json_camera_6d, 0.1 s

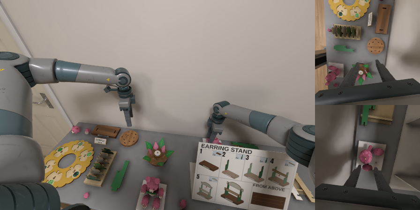R 345 224 804, 0 80 60, -17 59 -79, 49. L -157 84 690, 0 80 60, -7 -60 80, 63. Base. Camera 746, 0 -80 -60
{"right": {"position": [0.345, 0.224, 0.804], "rotation": [0.986, 0.100, -0.132, -0.166, 0.592, -0.789], "gripper": 0.049}, "left": {"position": [-0.157, 0.084, 0.690], "rotation": [-0.998, 0.041, -0.055, -0.068, -0.597, 0.799], "gripper": 0.063}, "base": [0.000, 0.000, 0.000]}

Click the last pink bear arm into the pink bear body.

{"right": {"position": [0.329, 0.183, 0.768], "rotation": [0.983, 0.110, -0.146, -0.183, 0.589, -0.787], "gripper": 0.049}, "left": {"position": [-0.157, 0.085, 0.690], "rotation": [-0.998, 0.041, -0.055, -0.068, -0.598, 0.799], "gripper": 0.063}, "base": [0.000, 0.000, 0.000]}
